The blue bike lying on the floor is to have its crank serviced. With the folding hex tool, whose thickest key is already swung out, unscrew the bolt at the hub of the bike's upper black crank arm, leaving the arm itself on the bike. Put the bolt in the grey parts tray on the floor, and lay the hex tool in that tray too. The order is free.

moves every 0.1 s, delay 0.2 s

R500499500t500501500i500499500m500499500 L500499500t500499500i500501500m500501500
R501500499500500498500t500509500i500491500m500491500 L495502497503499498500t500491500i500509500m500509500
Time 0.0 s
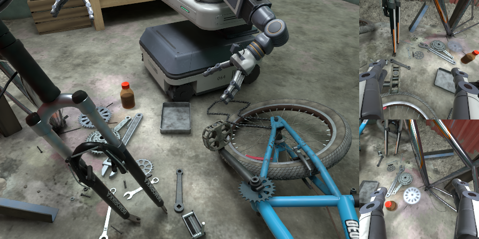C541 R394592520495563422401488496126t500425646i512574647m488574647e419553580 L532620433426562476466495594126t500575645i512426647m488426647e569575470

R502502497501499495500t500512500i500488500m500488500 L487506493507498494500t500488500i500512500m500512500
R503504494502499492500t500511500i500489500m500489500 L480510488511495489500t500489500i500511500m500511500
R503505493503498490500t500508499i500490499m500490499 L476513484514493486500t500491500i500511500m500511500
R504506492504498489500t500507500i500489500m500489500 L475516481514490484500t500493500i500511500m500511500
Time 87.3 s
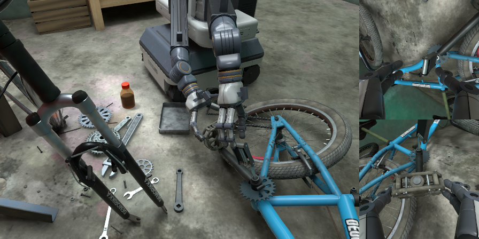C541 R534654415549550429414518453097t500441645i512555647m488556647e503615482 L539622373511584446564535568065t500542646i512460646m488459647e533570430

L504506501491543476500
L504507501491540475500
L504506501491538474500
L504506501491535474500
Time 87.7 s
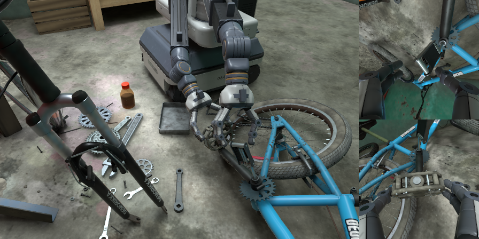C541 R534654415549550429414518453097t500441645i512555647m488556647e503615482 L541625373499575434599512512065t500542646i512460646m488459647e540576438

L504506501491532475500
L504506501493528476500t500496500i500503500m500503500
L503505500494523479500t500499500i500501500m500502500
L502503500497513487500t500495500i500504500m500504500
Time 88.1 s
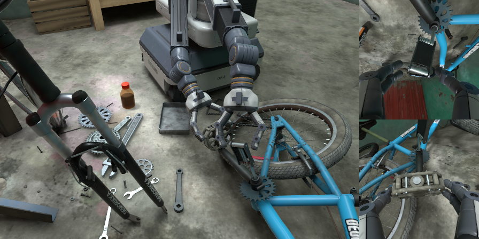C541 R534654415549550429414518453097t500441645i512555647m488556647e503615482 L542628373491568427591476466065t500542646i512460646m488459647e546583443

L501501501499505495500t500501500i500500501m500501500
Lt500501500
Li500499500m500499500
Lt500497500i500504500m500503500
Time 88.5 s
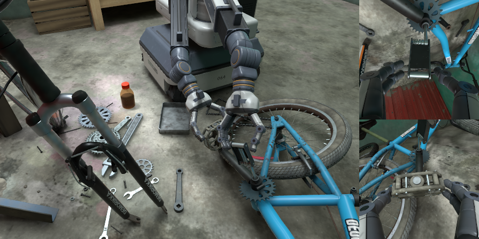C541 R534654415549550429414518453097t500441645i512555647m488556647e503615482 L543629373490567426579461453060t500539646i512462647m488462647e547585444

L501499500500501500500t500492499i500506499m500506499
L501499500500502500500t500497500i500503500m500503500
Lt500491500i500509500m500510500
L500499501t500489500i500512500m500512500
Lt500494500i500505500m500505500
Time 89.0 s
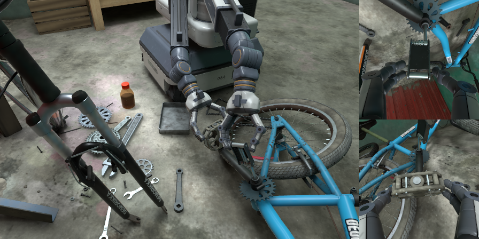C541 R534654415549550429414518453097t500441645i512555647m488556647e503615482 L543630373488567426579461452053t500535645i512465647m488466646e548585443

Lt500488497i500510498m500509498
Lt500476491i500518494m500518494
L500498500500499500500t500466484i500526490m500527490
L499498499500494501500t500467485
L498498497499487501500t500466485i500527491m500527491
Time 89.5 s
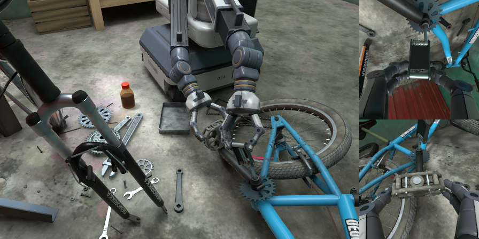C541 R534654415549550429414518453097t500441645i512555647m488556647e503615482 L543630373488567426579461452037t500527645i512473646m488473646e548585444

L498498494500481501500t500467485
L499497491502476501500
L500496488505471503500
L503496486506466505500
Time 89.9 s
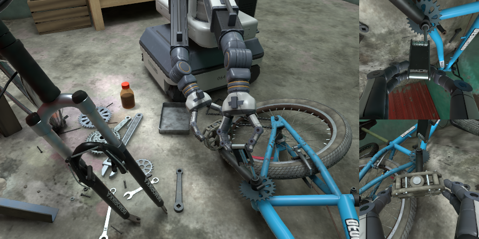C541 R534654415549550429414518453097t500441645i512555647m488556647e503615482 L543630372502567426587462468037t500527645i512473646m488473646e543585443

L507495485506463507500
L510495486506461509500
L513495487506459512500
L517495489505458515500
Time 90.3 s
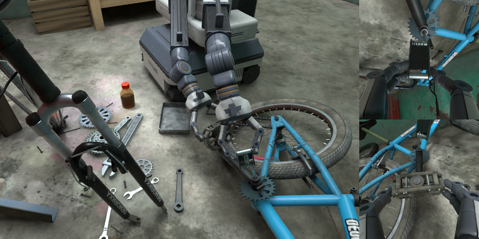C541 R534654415549550429414518453097t500441645i512555647m488556647e503615482 L545629366528575440595471509037t500527645i512473646m488473646e531581430

L519495493502458516500
L520496498499457517500
L518496503495457516500
L516496508492457513500
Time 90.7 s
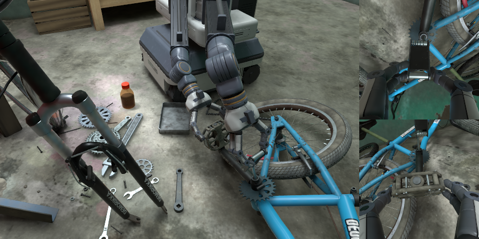C541 R534654415549550429414518453097t500441645i512555647m488556647e503615482 L552628363539585465579489561037t500527645i512473646m488473646e530575411

L513496512489457510500
L511497514488456509500
L507497516488456508500
L505497516488456508500
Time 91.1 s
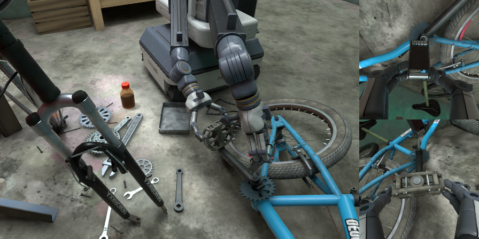C541 R534654415549550429414518453097t500441645i512555647m488556647e503615482 L558628366539589478529510595037t500527645i512473646m488473646e535572405

L502498516488457508500
L500499516488458508500
L497498516489460508500
L495498515489461507500
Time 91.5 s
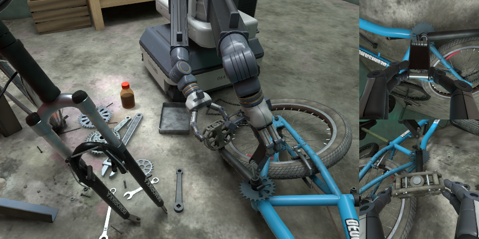C541 R534654415549550429414518453097t500441645i512555647m488556647e503615482 L560628373539591487467527591037t500527645i512473646m488473646e537572406

L494499513489463507500
L493502511490465507500
L492501509491468506500
L492501508491470505500
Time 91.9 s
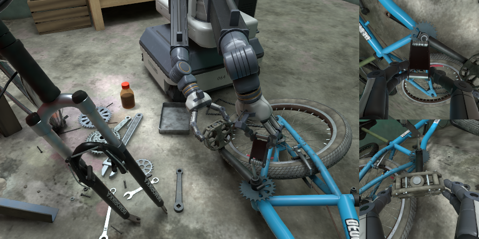C541 R534654415549550429414518453097t500441645i512555647m488556647e503615482 L558629379535593493423533555037t500527645i512473647m488473646e538571408

L492501506492474505500
L493501505493477505500
L494501503494481504500
L495500502495485503500
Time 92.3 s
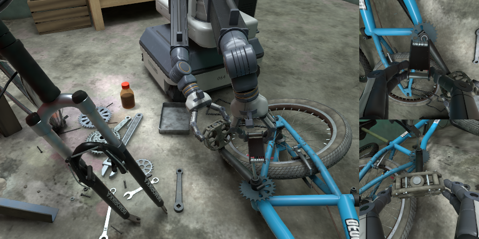C541 R534654415549550429414518453097t500441645i512555647m488556647e503615482 L555630382530595496406530517037t500527645i512473647m488473646e538571410

L497499501497491501500
hold
L499498500500500500500
hold
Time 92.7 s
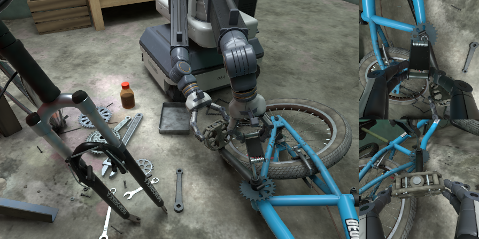C541 R534654415549550429414518453097t500441645i512555647m488556647e503615482 L553631382527596496404527497037t500527644i512473647m488473646e538572410

hold
L500497501
L500496501
L499495501
L499495501
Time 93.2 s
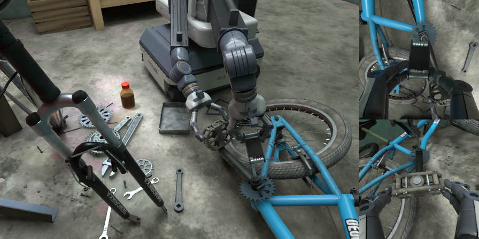C541 R534654415549550429414518453097t500441645i512555647m488556647e503615482 L553631382527596497404527498037t500527645i512473647m488473646e537572410

L499495501
hold
hold
hold
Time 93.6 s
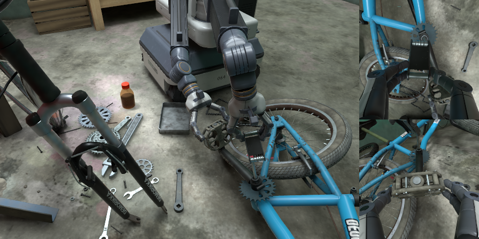C541 R534654415549550429414518453097t500441645i512555647m488556647e503615482 L553630383527596496404527498037t500527645i512473647m488473646e537571410

R500498500
Li500528489m500527490
hold
hold
R500499500
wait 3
Rt500528500i500478500m500476500 L499494501
R500497501t500508501i500494501m500493501 L497490501
R497492504t500499500i500501500m500501500 L495485501500501500500
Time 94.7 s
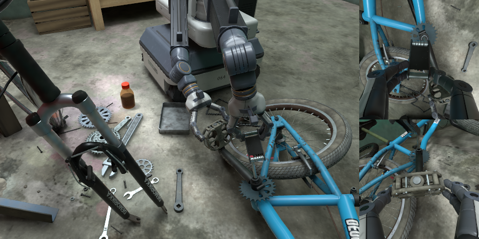C541 R534654415549550429414518453097t500441645i512555647m488555647e503616483 L553630383527596496404527498037t500527645i512473646m488473646e537570410

R493485508t500498500i500502500m500502500 L494483502500503500500
R483478514500501500500t500497500i500503500m500503500 L491480503500505500500
R474477518501503500500t500494500i500505500m500506500 L487479504500508500500
R463479518502504500500t500488500i500513500m500514500 L483478505501512500500
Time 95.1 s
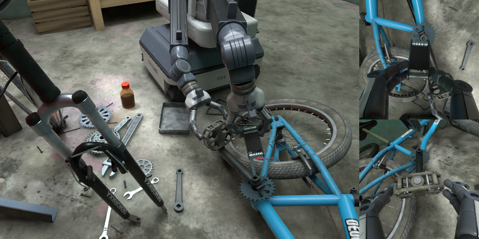C541 R533651416549549428414518453100t500440645i512557647m488556647e502613484 L551625383527596496404527500037t500527645i512473646m488473646e536567411

R454481516502506501500t500488500i500515500m500513500 L480480506502516500500
R450484515503507501500t500492500m500511499 L479484507503519500500
R449487515503508502500t500496500 L478488507503520500500
R449488515503508502500t500499500i500501500m500502500 L477492509504522499500
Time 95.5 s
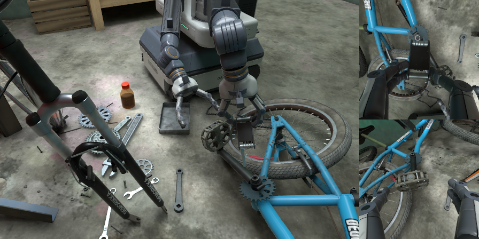C541 R518643423545551427411518458124t500428646i512569647m488569647e492605492 L545617385526596493405527516037t500527645i512473646m488473646e531560414

R449488516503508501500 L475495510505524499500
R449489517503508501500 L473498512506527499500
R449490518503509502500 L473502514507528499500
R450490520503509502500 L472505517507530499500
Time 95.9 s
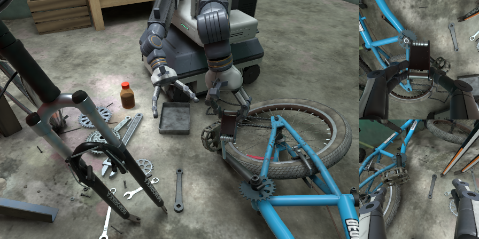C541 R497638429536555425407518469126t500425645i512574647m488574646e479599499 L535614388524597491415526546037t500527645i512473646m488473646e524558419

R451490521503509501500 L471508518508531499500
R451491523503509501500 L471511520509532499500
R452491524503510502500 L472513521509532499500
R452491525503510502500 L474514523509532499500
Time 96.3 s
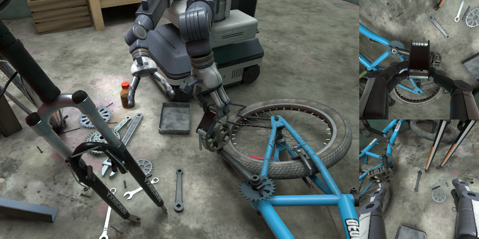C541 R476635437525559423403517482126t500425645i512574647m488574647e467594508 L524617395522597491442521579037t500527645i512473646m488473646e515560425

R453491526504510501500 L475516524510532499500
R454492527504510501500 L476518525511531499500
R455492529503511501500 L477519527511531499500
R456492530503511501500 L478519529511531500500
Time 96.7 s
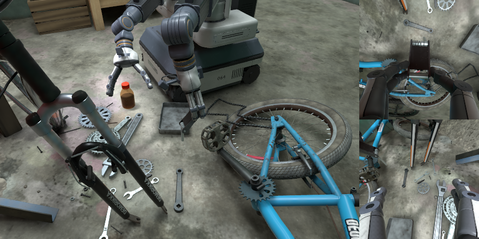C541 R456632447513563424401516496126t500425645i512574647m488574647e457589517 L512624404521598494484509598037t500527645i512473646m488473646e507565432

R456492532503511501500 L480521530511531500500
R457492533504511502500 L482521530511531500500
R458492535504511502500 L483522532512531500500
R460492536503511501500 L485522534513531500500
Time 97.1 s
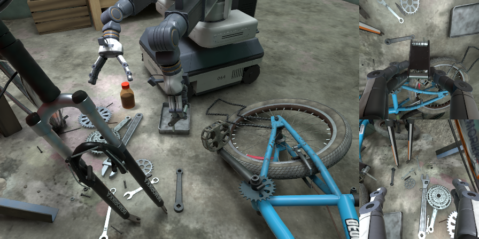C541 R437629459501566425402515511126t500425645i512574647m488574647e448585527 L503632416520598500528494596037t500527645i512473646m488473646e500572439

R461492537503511501500 L486524535513531500500
R463493538504512501500 L488524536514531501500
R463493539504512501500 L489524537514530501500
R464492540503512501500 L492524539514529501500
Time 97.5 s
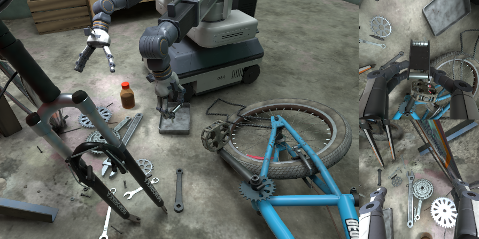C541 R420626474489570429404512527126t500425645i512574647m488574647e440581538 L497643429523597507567479572037t500527645i512473646m488473646e494581448

R466492541503512501500 L494524539515528501500t500468486
R468493543503512501500 L496523538515527502500
R469493544503513502500 L498522536514525502500
R470492544503513502500 L500521535514523502500
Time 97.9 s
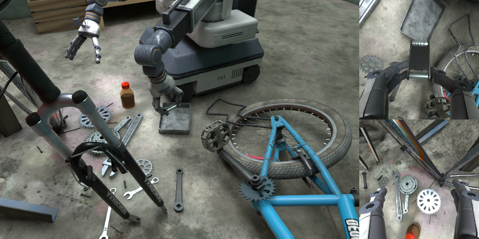C541 R405624490477573436410509543126t500425645i512574647m488574647e435577549 L494653446527595516589469533037t500527645i512473646m488473646e490590457

R471492545503513501500 L501520533513521501500
R473492546503513501500 L503520531512518501500
R475492547504513501500 L504519529511516501500
R477492548504513501500 L504518525511514502500
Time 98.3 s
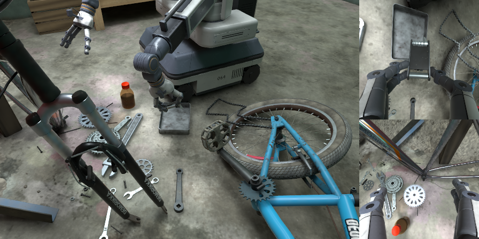C541 R392621508464575444419506559126t500425645i512574647m488574647e431574560 L493663460531592524595469495037t500527645i512473646m488473646e487599466

R478492549503514502500 L504518522509512501500
R481493547502513502500 L504518517507509501500
R484493543502512501500 L503517512505506500500
R487493538503511501500 L501510505503503500500
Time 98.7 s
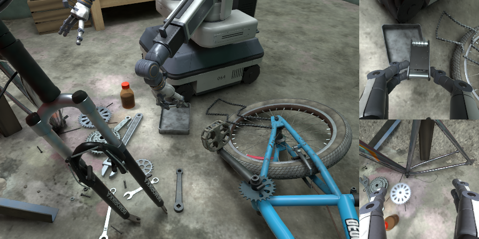C541 R381618528454576455432502573126t500425645i512574647m488574647e429571571 L495671471536588530592473471037t500527645i512473646m488473646e487608472

R490494532502509501500 L500503502
R494496520501506501500 L500499500
hold
hold
